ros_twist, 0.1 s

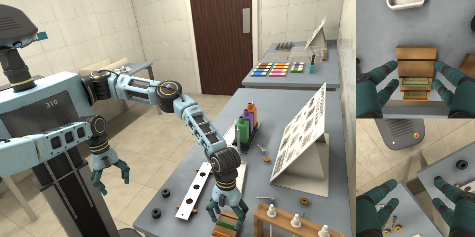R 266 82 172, 11 -3 -99, 26 97 0, 60, tips 19 -38 131, 19 38 131, -19 38 131, -19 -39 131. L 584 277 41, 3 -10 -99, 96 29 0, 59, tips 19 38 131, 19 -38 131, -19 -38 131, -19 38 131. Base. Camera 896 -115 686, -68 58 -46, 70 69 -17

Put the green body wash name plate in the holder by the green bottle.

right_twist: {linear: {x: 0.000, y: 0.000, z: 0.000}, angular: {x: 0.00, y: 0.00, z: 0.00}}
right_gripper: {position: 0.061}
right_thumb: {thumb_x: 0.000, thumb_y: 0.000, thumb_z: 0.000}
right_index: {index_x: 0.000, index_y: 0.000, index_z: 0.000}
right_middle: {middle_x: 0.000, middle_y: 0.000, middle_z: 0.000}
right_ring: {ring_x: 0.000, ring_y: 0.000, ring_z: 0.000}
left_twist: {linear: {x: 0.000, y: 0.000, z: 0.000}, angular: {x: 0.00, y: 0.00, z: 0.00}}
left_gripper: {position: 0.050}
left_thumb: {thumb_x: 0.000, thumb_y: -0.026, thumb_z: 0.000}
left_index: {index_x: 0.000, index_y: 0.027, index_z: 0.000}
left_middle: {middle_x: 0.000, middle_y: 0.027, middle_z: 0.000}
left_ring: {ring_x: 0.000, ring_y: -0.027, ring_z: 0.000}
cmd_vel: {linear: {x: 0.000, y: 0.000}, angular: {z: 0.00}}
